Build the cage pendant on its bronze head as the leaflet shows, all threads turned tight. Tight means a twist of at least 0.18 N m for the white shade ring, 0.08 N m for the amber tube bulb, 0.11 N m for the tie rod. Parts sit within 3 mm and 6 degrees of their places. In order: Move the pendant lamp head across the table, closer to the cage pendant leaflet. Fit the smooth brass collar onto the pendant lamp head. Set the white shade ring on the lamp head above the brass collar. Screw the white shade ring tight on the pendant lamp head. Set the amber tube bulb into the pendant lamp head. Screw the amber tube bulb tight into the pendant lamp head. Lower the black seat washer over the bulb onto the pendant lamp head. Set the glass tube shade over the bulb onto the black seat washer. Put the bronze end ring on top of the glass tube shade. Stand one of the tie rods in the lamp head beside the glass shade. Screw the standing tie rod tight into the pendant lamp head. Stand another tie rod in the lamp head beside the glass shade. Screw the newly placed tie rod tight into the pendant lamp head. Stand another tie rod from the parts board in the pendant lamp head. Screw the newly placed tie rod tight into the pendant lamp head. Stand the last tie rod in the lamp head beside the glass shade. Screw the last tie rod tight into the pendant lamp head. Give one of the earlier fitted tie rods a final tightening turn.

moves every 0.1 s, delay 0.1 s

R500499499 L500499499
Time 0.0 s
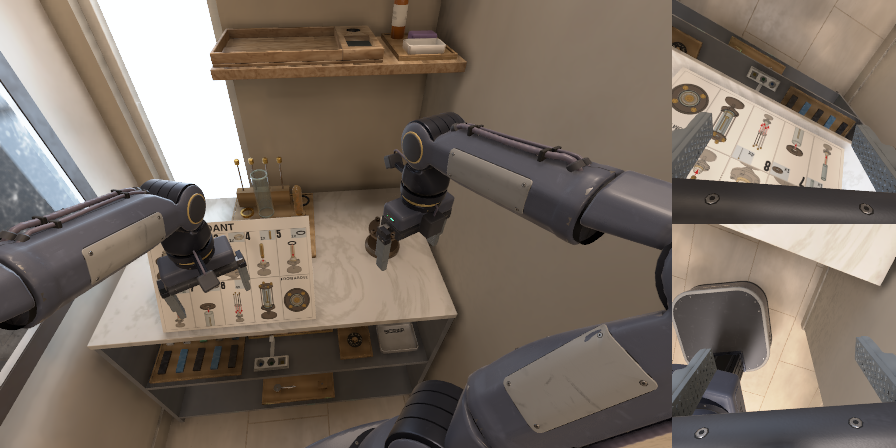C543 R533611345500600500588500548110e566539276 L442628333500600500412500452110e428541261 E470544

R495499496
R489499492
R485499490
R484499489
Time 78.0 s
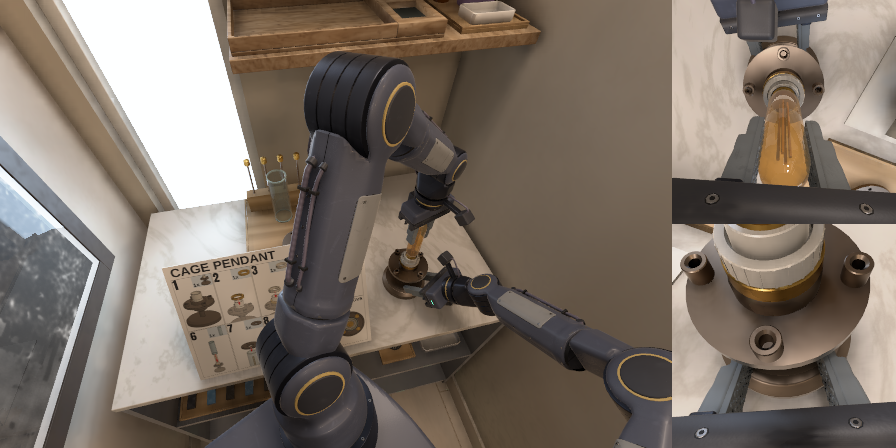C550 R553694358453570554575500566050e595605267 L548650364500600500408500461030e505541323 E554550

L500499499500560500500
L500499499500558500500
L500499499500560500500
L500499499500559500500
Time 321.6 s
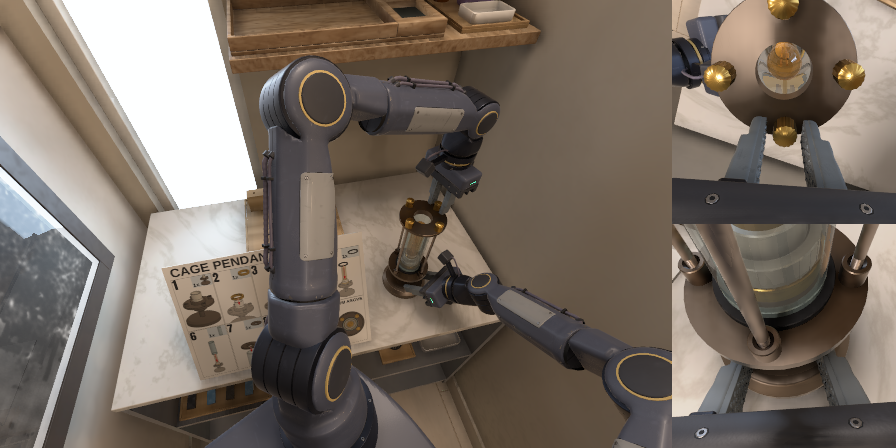C550 R553694359453570554575500566050e595605267 L557630370500600500433500574027e490548337 E554550

L500499499500443500500
L500499499500442500500
L500499499500441500500
L500499499500442500500
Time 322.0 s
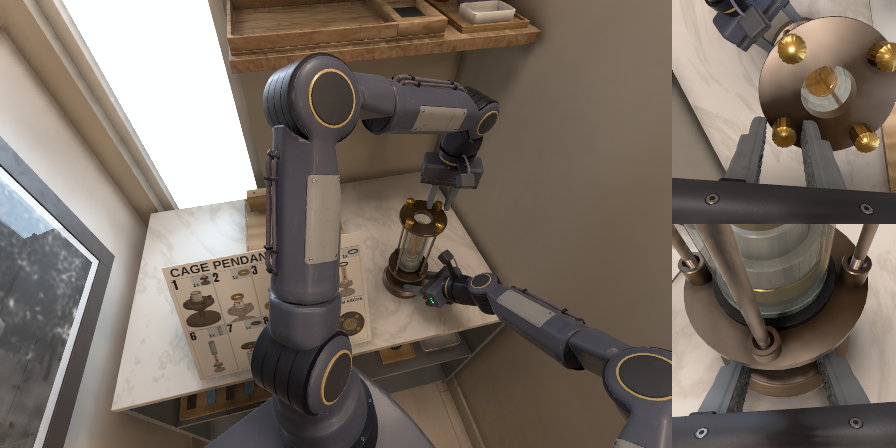C550 R553694359453570554575500566050e595605267 L557630370500600500400500507027e491547335 E554550

L500499499500443500500
L500499499500442500500e505498497
L500499499500445500492
L499499499500466500500
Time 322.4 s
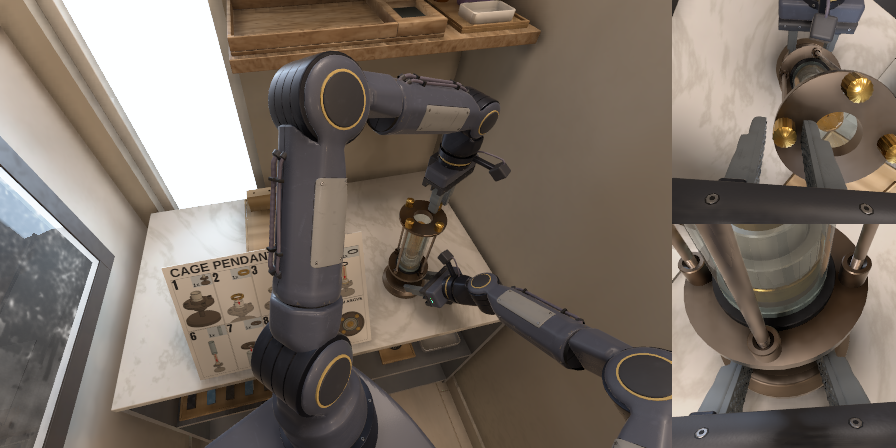C550 R553694359453570554575500566050e595605267 L557630370500600500437500422027e494545332 E554550

L499499499500489500500
L499500499500498500492
hold
hold
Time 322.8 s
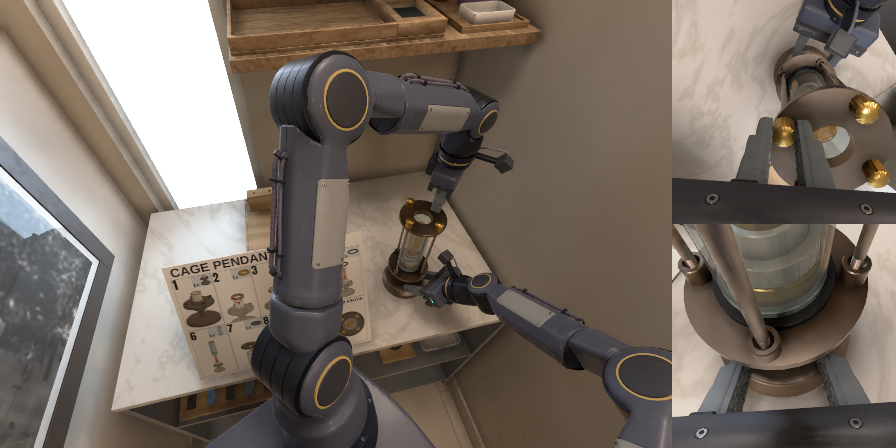C550 R553694359453570554575500566050e595605267 L557630370500600500446500416017e494544332 E554550

L500500499500505500500
L500500499500525500493
L500500499500545500500
L500500499500555500500
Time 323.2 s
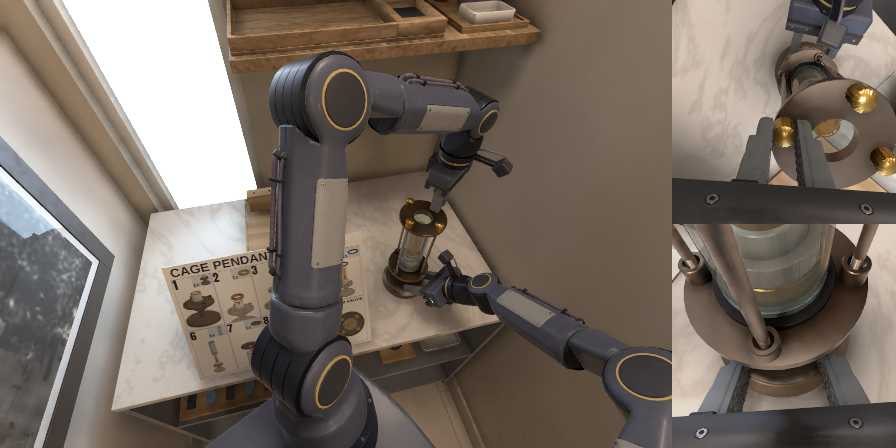C550 R553694359453570554575500566050e595605267 L557630370500600500426500433017e494545332 E554550

L500500499500557500500
L500500499500557500500e494506508
L500500499500557500500
L500500499500557499500
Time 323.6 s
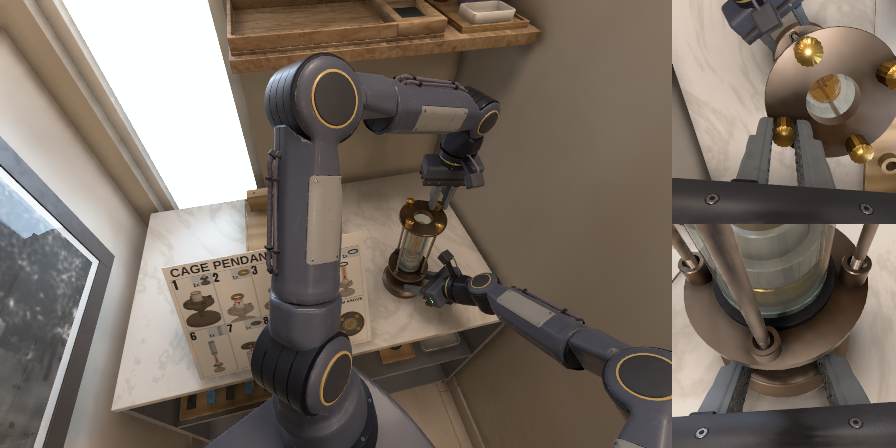C550 R553694359453570554575500566050e595605267 L557630370500600499401500513016e492546335 E554550

L500500499500556499500
L500500499500557500500
L500500499500556500500e494507509
L500500499500556499500
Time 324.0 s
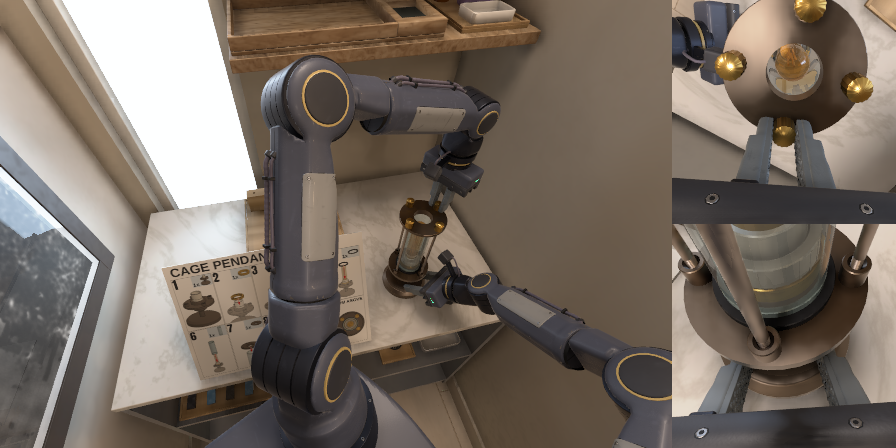C550 R553694359453570554575500566050e595605267 L557630370500600500454500589016e489549339 E554550

L500500499500557499500
L500500499500557500500
L500500499500557500500e495509509
L500500499500557500500
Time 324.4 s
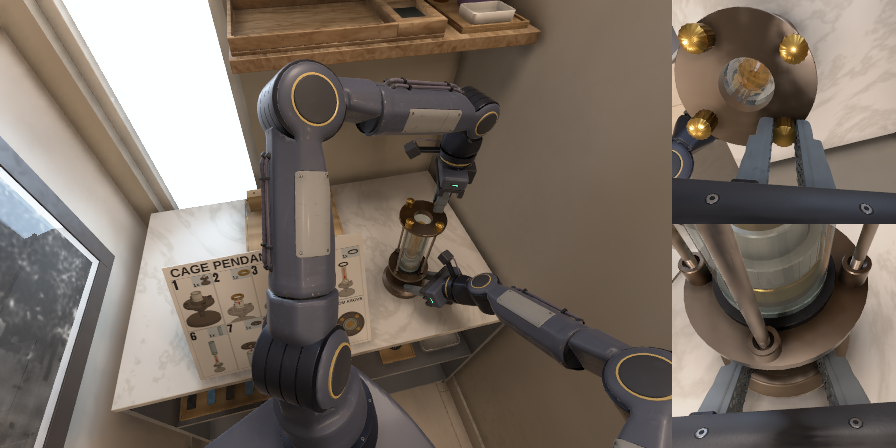C550 R553694359453570554575500566050e595605267 L557630370500600500528500596016e488551341 E554550

L500500499500556500500
L500500499500556499500
L500500499500555499500e494510510
L500500499500550500500
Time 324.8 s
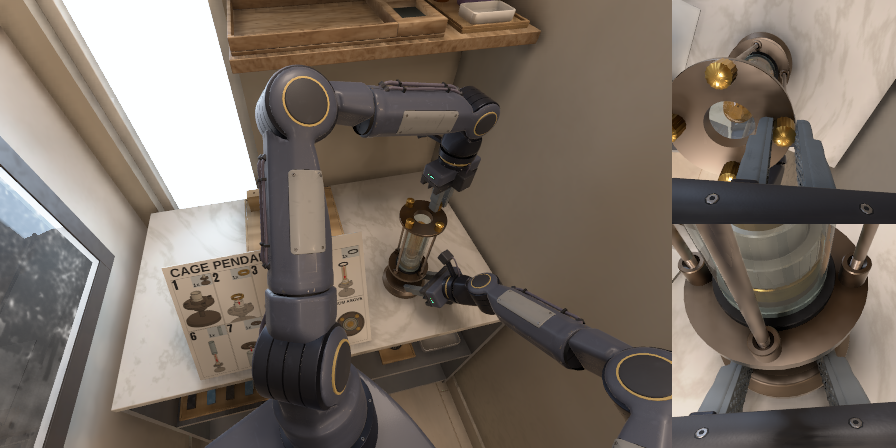C550 R553694359453570554575500566050e595605267 L557630370500600500590500543016e486554344 E554550

L500500499500543500500
L500500499500535500500
L500500499500530499500
L500500499500529499500
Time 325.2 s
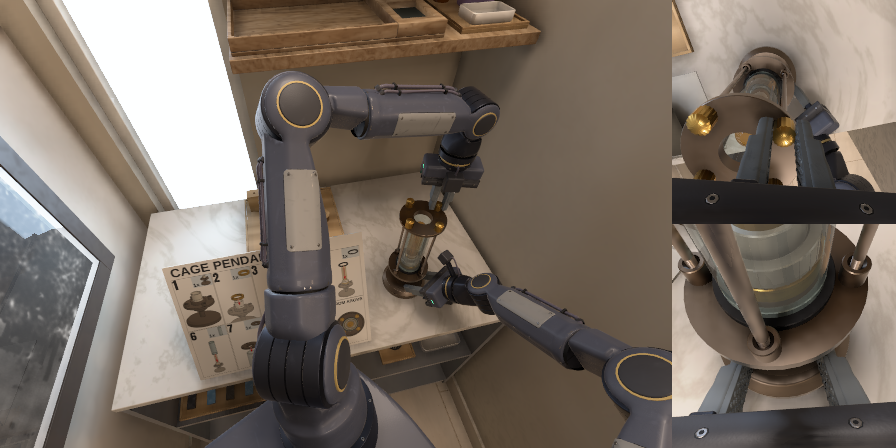C550 R553694359453570554575500566050e595605267 L557630370500600499598500479017e484558348 E554550

L500500499500530500500e498508506
L500500498500530500500
L500500498500529500500
L500499499500528500500
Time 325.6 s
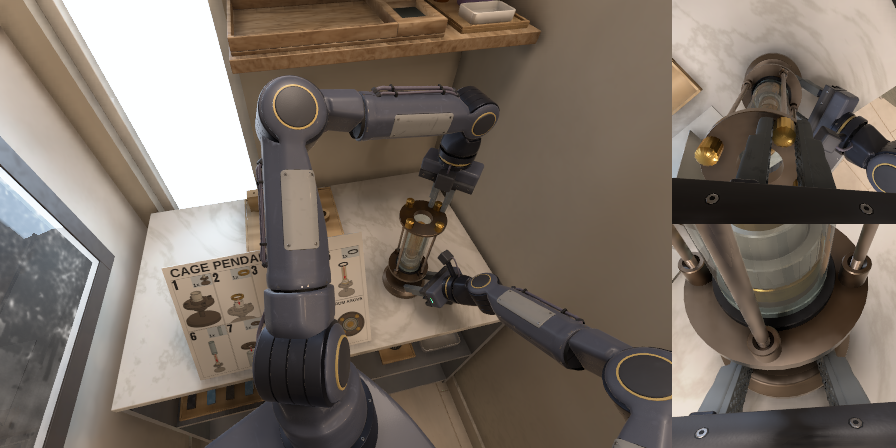C550 R553694359453570554575500566050e595605267 L557630370500600499582500443017e483560349 E554550

L500499499500528500500
L500499499500530499500e497509506
L500499499500528499500
L500500499500516500500
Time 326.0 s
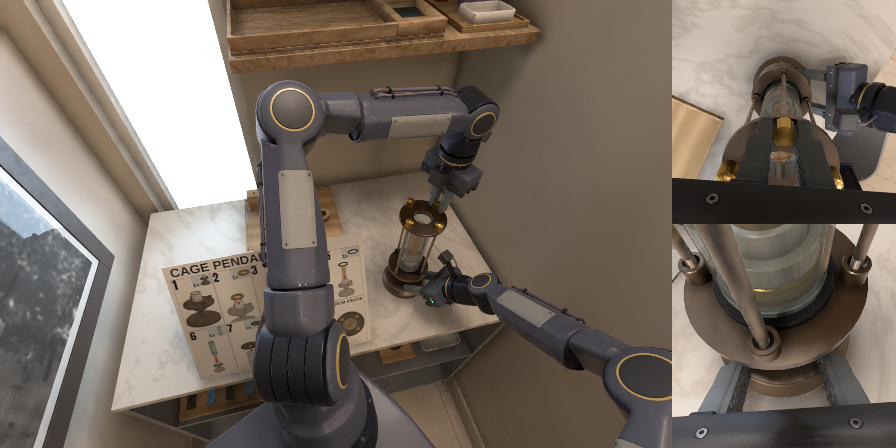C550 R553694359453570554575500566050e595605267 L557630370500600499551499414017e482563351 E554550

hold
L500500498500501500500
hold
L500500499500500500513
hold
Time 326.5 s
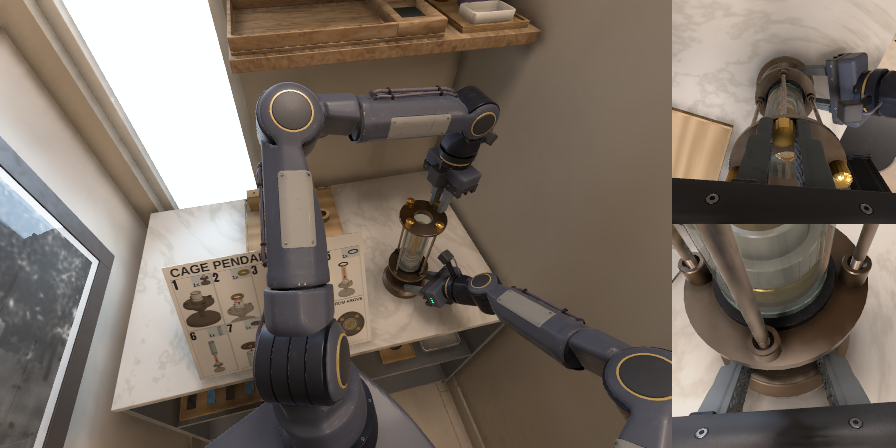C550 R553694359453570554575500566050e595605267 L557630370500600500543500410017e482564352 E554550

hold
hold
L499497498
L499489498500499500500
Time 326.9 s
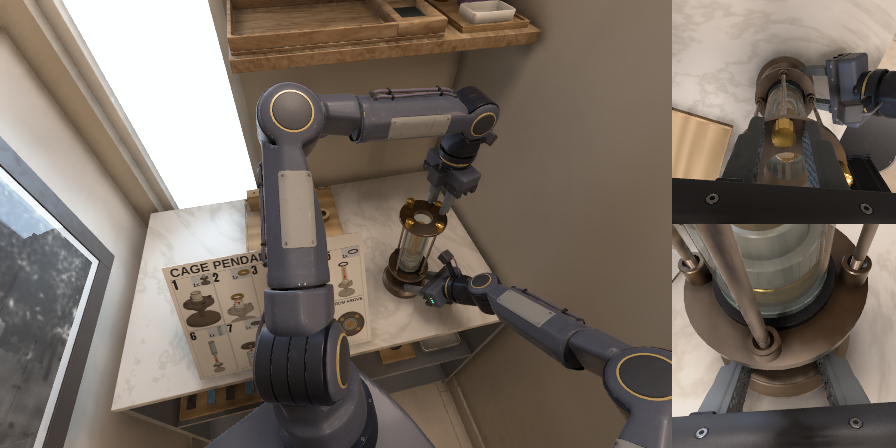C550 R553694359453570554575500566050e595605267 L557630370500600499543500410030e482564352 E554550

L499482499500495500500
L497485500501485500500
L493492500500474500500
L490496500500463500500
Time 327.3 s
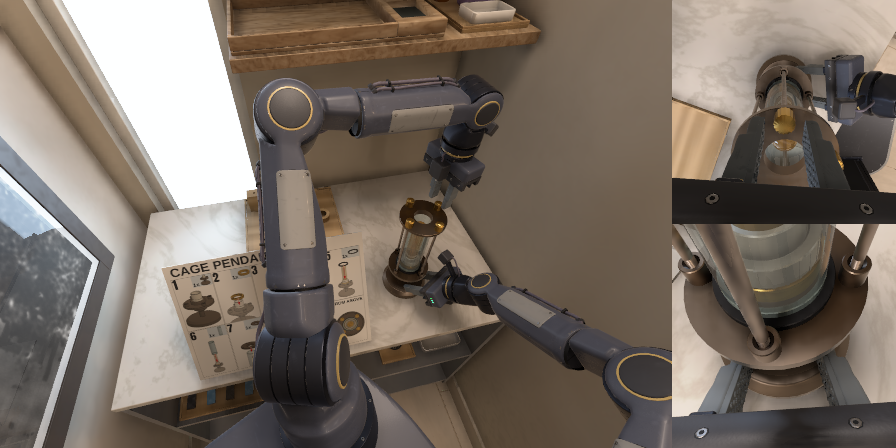C550 R553694359453570554575500566050e595605267 L556625370500600500556500417030e481560349 E554550

L489497501500456500500e494489491
L489498501500453500500e495490491
L488499501500453500500e496489489
L488499500500452500500e496488488
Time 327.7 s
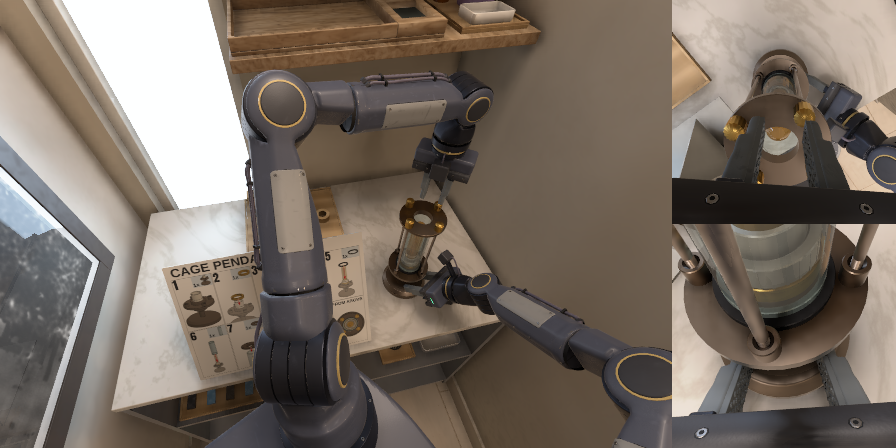C550 R553694359453570554575500566050e595605267 L552624371500600500592500461030e479556345 E554550

L488499500500452500500e497489488
L488499501500452500500e498490489
L488499501500452501500
L489499501500453501500
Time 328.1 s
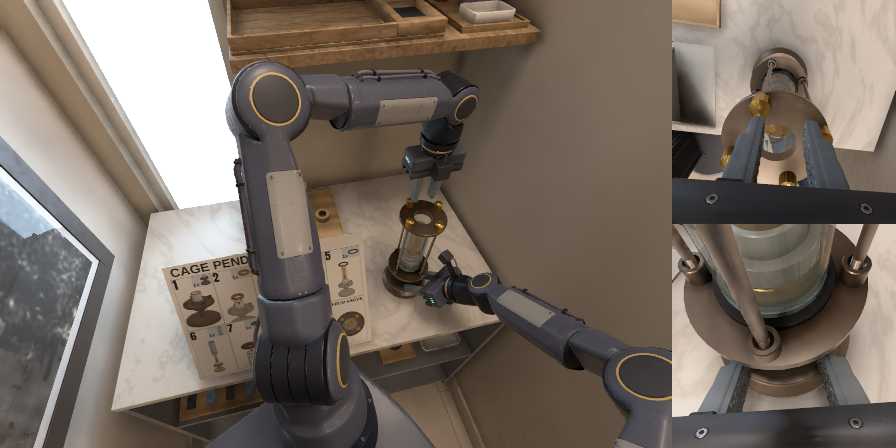C550 R553694359453570554575500566050e595605267 L547624372501600500594500533030e477551340 E554550

L489499500500455500500
L491499500500465500500
L494499500500476500500
L497500500500487500500
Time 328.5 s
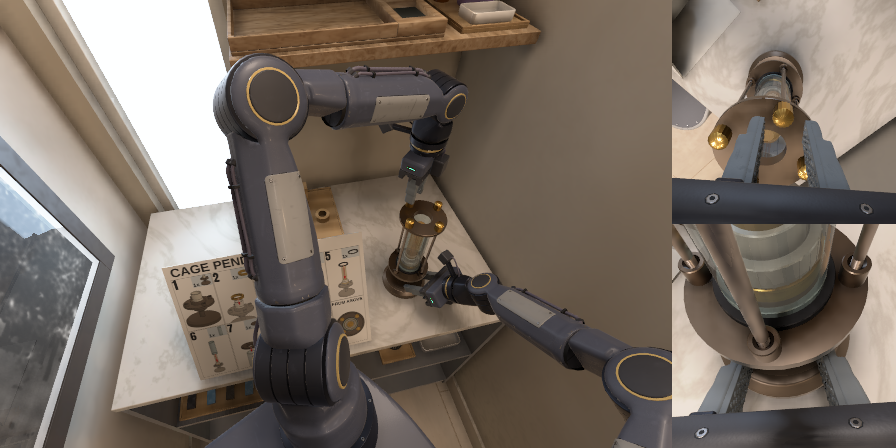C550 R553694359453570554575500566050e595605267 L543624373500600500556500583030e476547335 E554550

hold
hold
hold
L500505499
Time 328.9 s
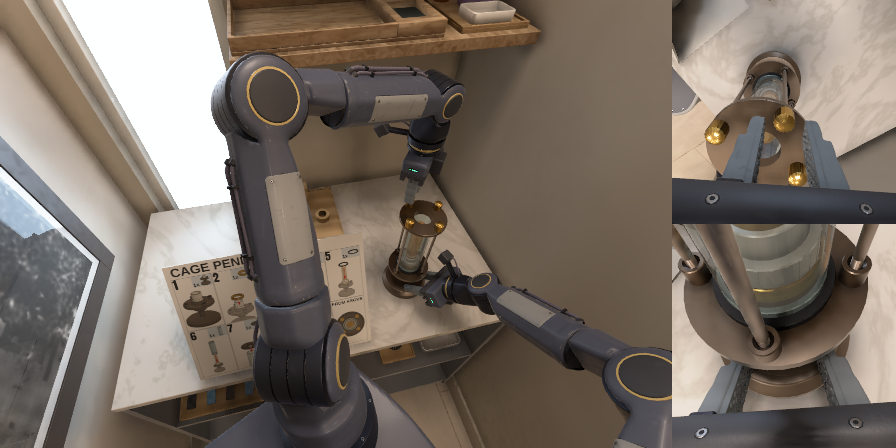C550 R553694359453570554575500566050e595605267 L542624373500600500546500589030e476546334 E554550

L500511499
L500514499
L500512499500501500492
L500507499
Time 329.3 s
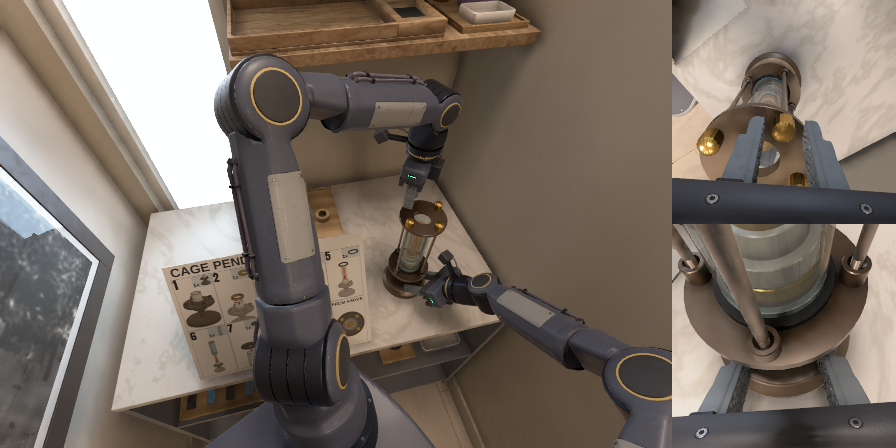C550 R553694359453570554575500566050e595605267 L542629373500600499547500589030e477547336 E554550

L500502499
hold
L499499499501500500492
hold
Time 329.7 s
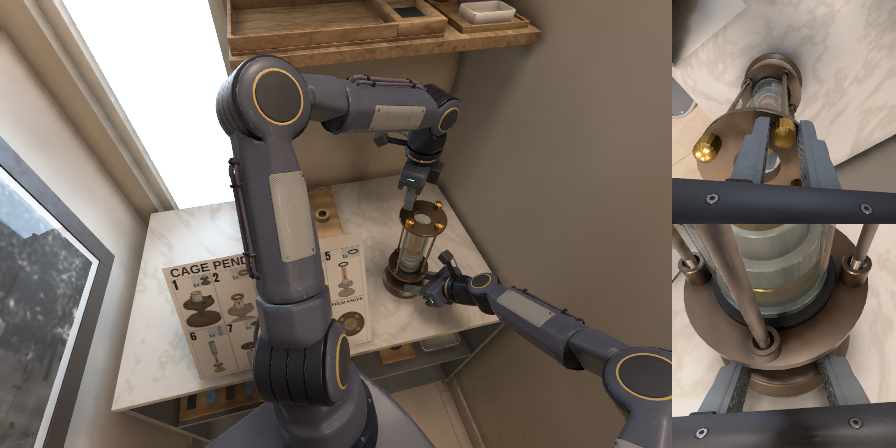C550 R553694359453570554575500566050e595605267 L542630373500600499547500588017e477548336 E554550

L500499499500500500493
hold
L500499499500501500493
L500499499500510500500
L500499499500520500500
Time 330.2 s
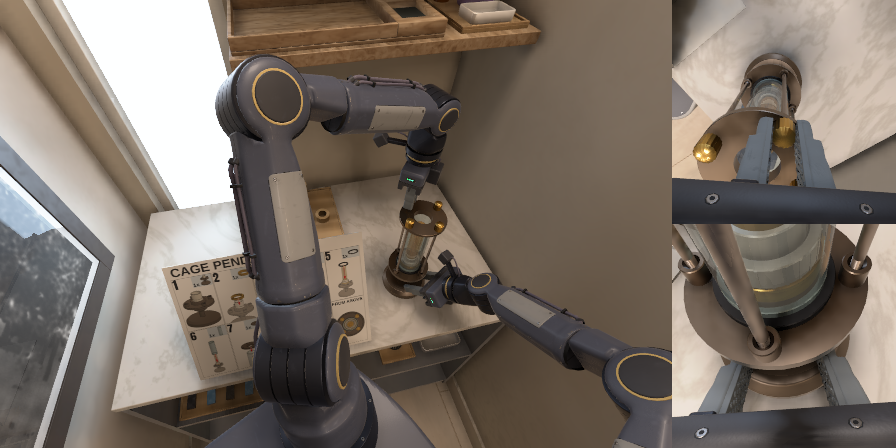C550 R553694359453570554575500566050e595605267 L542630373500600500550500587016e477548336 E554550

L500499499500525500500e496505505
L500499499500526500500
L499499499500525500500
L499499499500526500500
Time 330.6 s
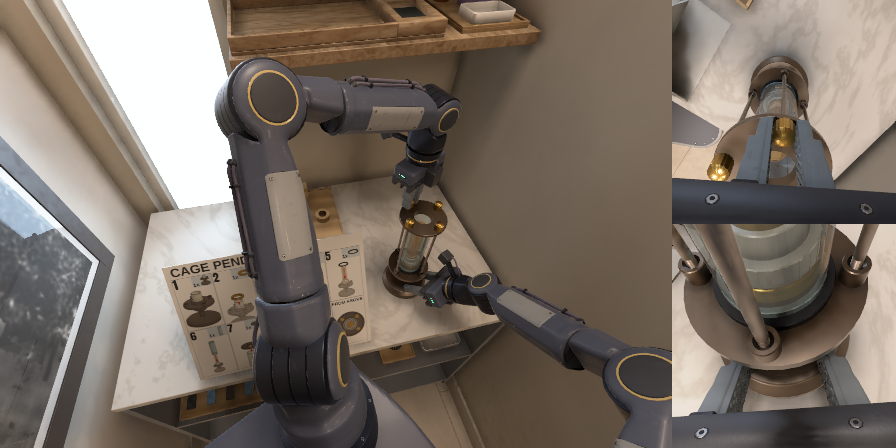C550 R553694359453570554575500566050e595605267 L542630373500600500580500560016e475550338 E554550

L500499499500526500500
L500499499500526500500
L500499499500526500500
L500499498500526500500
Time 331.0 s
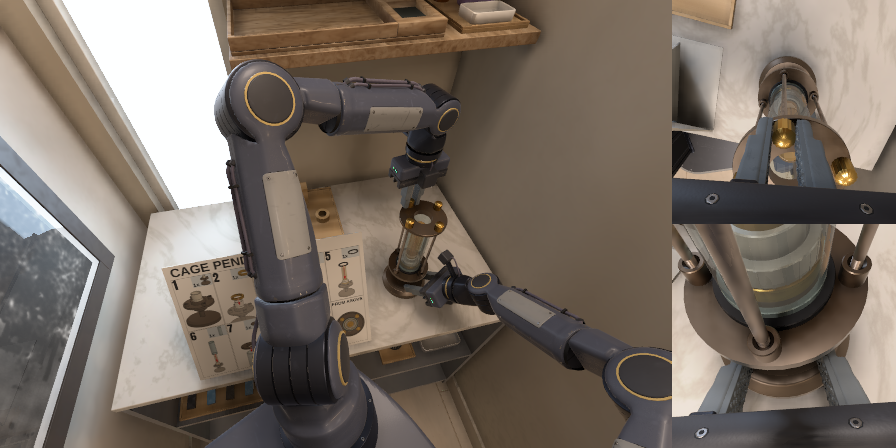C550 R553694359453570554575500566050e595605267 L542630373500600500597500525017e474551339 E554550

L500499498500526500500e496506505
L499499498500525500500
L499499499500526500500
L499499499500525500500
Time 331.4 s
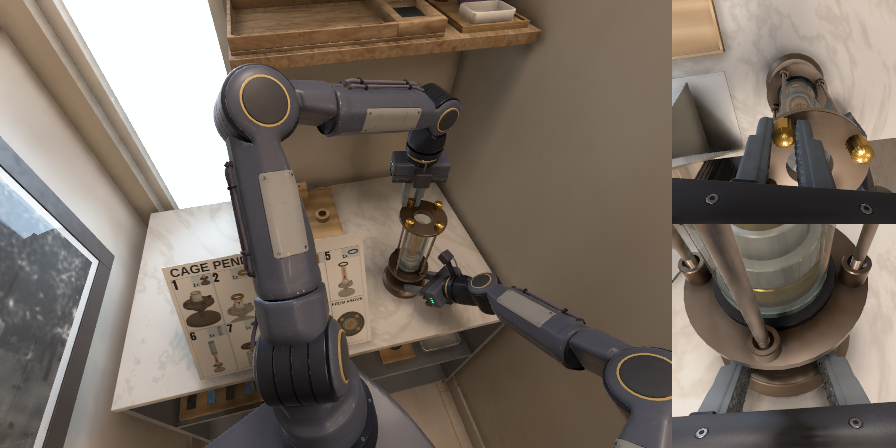C550 R553694359453570554575500566050e595605267 L542630373500600500600500493017e473552341 E554550

L499499499500515500500
hold
L499499499501501500500
hold
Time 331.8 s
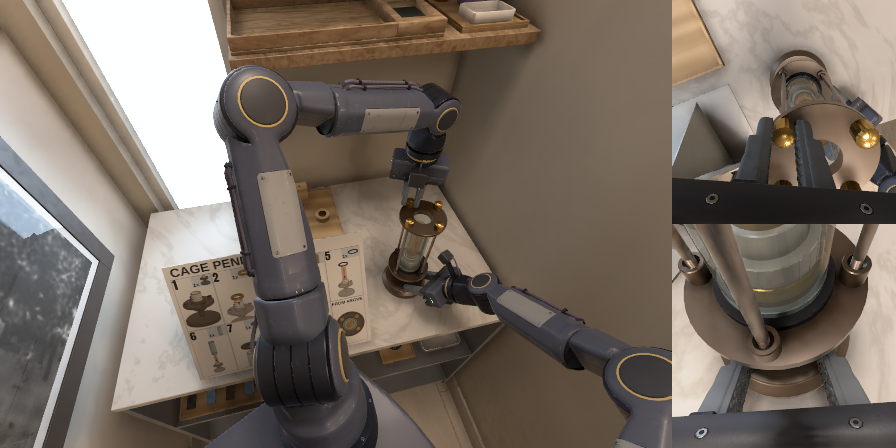C550 R553694359453570554575500566050e595605267 L542630373500600500597500474017e472553341 E554550

hold
L499499499500500500513
hold
hold
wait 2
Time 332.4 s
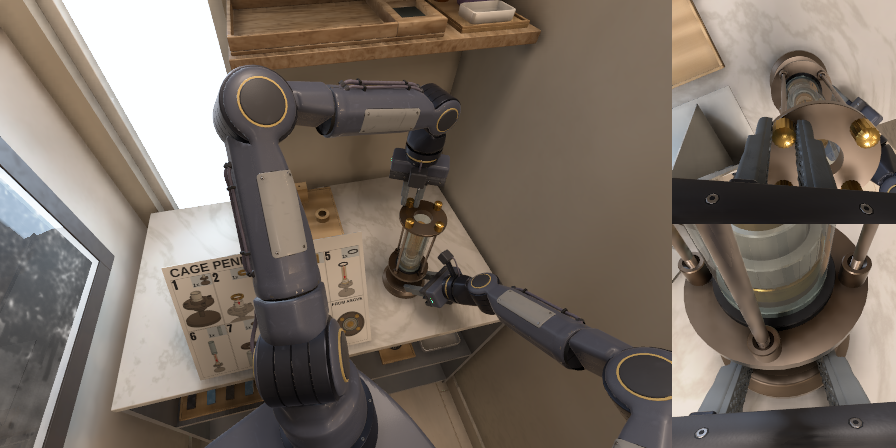C550 R553694359453570554575500566050e595605267 L542630373500600500597500474025e472553341 E554550

hold
R499506497 L500498498
R499504497 L500489498
R499500497 L499479496
R499498497 L494475481
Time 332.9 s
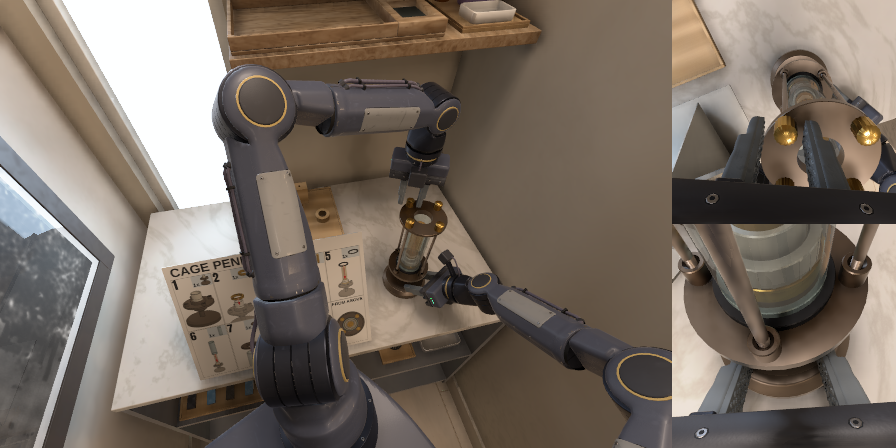C550 R553694359453570554575500566050e595604267 L542628373500600500597500474030e472552340 E554550

R500495496 L486477463500500500536
R506492490 L481484450
R514491484 L478490444
R520490478 L477494447
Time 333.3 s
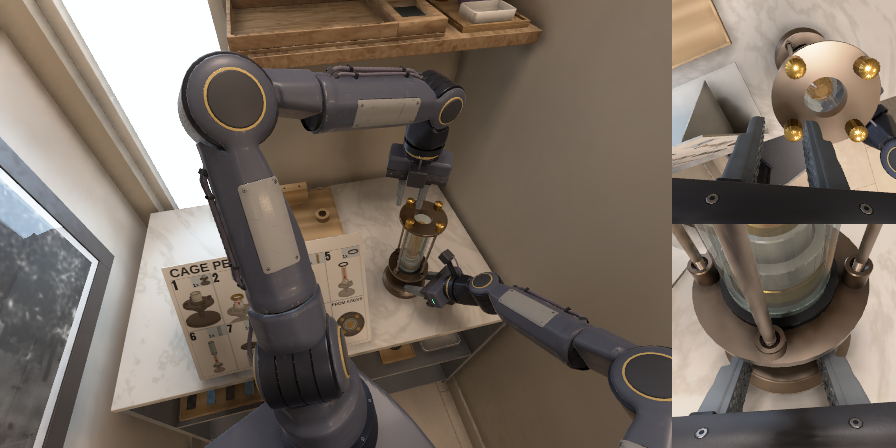C550 R554692357453571553575500566050e596602265 L537619360500600500597500474030e468542325 E554550

R523487474 L477495454
R527484470 L477493468e516484433
R533479463e525477465 L477491486e508494458
R536476459e525475459 L483493498
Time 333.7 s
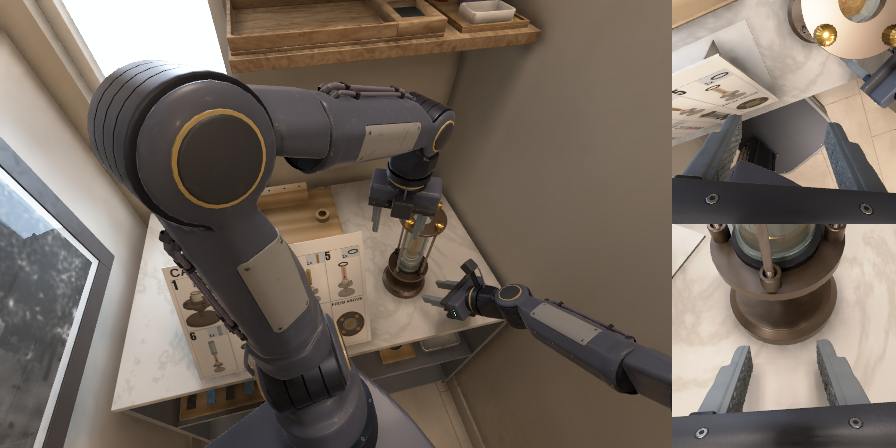C550 R564687346453571553575500566050e605596256 L526617342500600501597500474066e473530290 E554550

R539475458e523475455 L491496501
R531480467e516482464
R515489482e508491481
R505496493e503497493 L499500499
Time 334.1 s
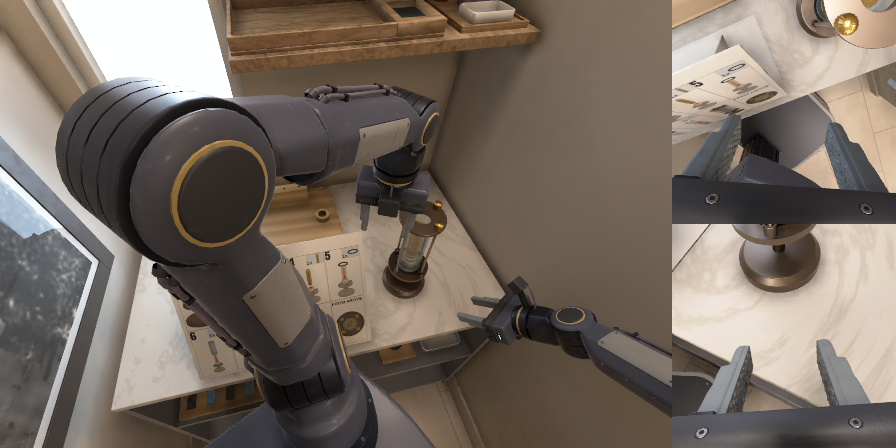C550 R579676329453571553575500566050e615585237 L522615342500600500597500474066e474529286 E554550

Re500499499
hold
hold
hold
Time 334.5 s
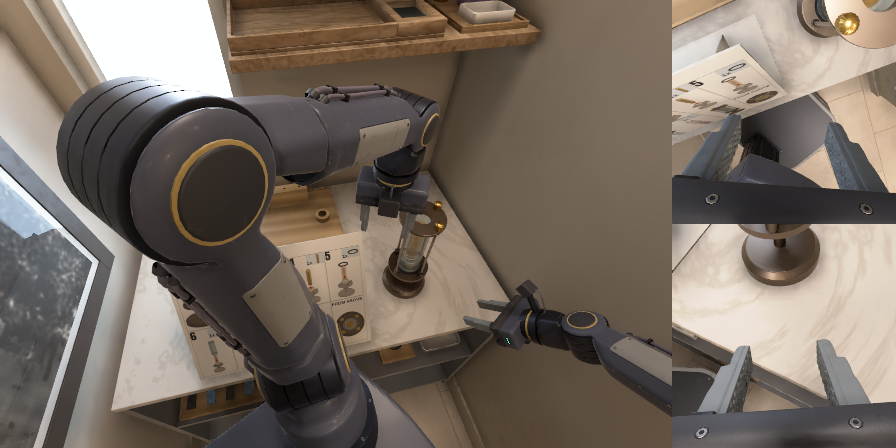C550 R580676328453571553575500566050e615585237 L522615341500600500597500474066e474529285 E554550

hold
hold
R499500499 L499500499
hold
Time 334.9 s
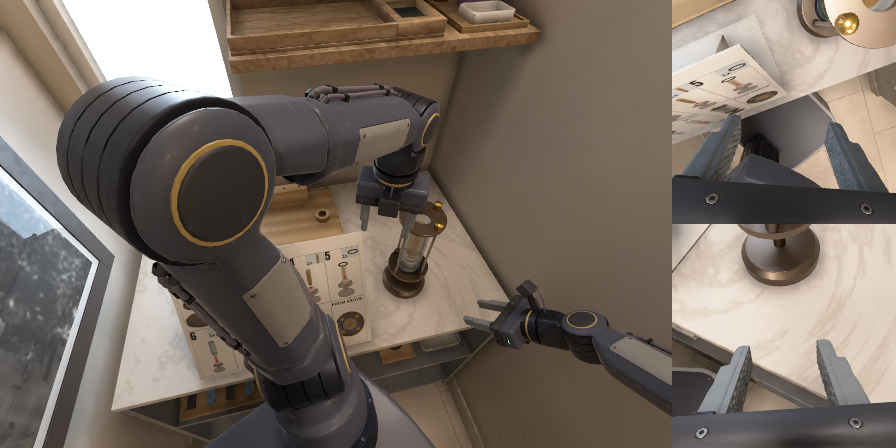C550 R580676328453571553575500566050e615585237 L522615342500600500597500474066e474529285 E554550

hold
L499500499
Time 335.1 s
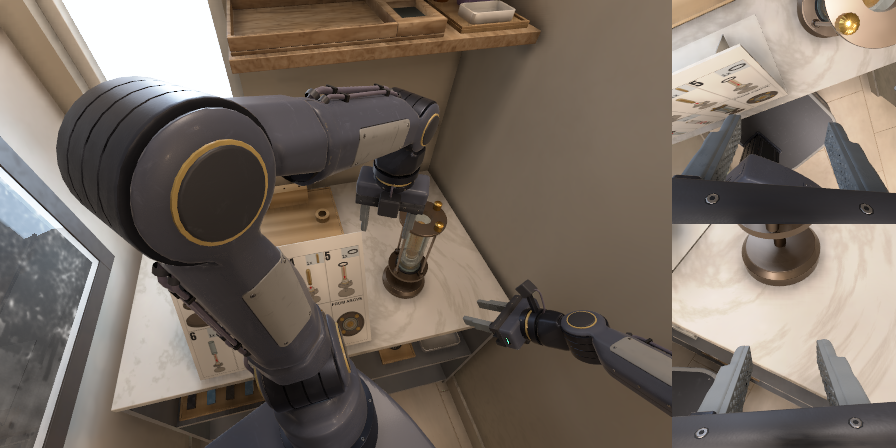C550 R580676328453571553575500566050e615585237 L522615342500600500597500474066e474529285 E554550

hold
hold
hold
hold
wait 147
done
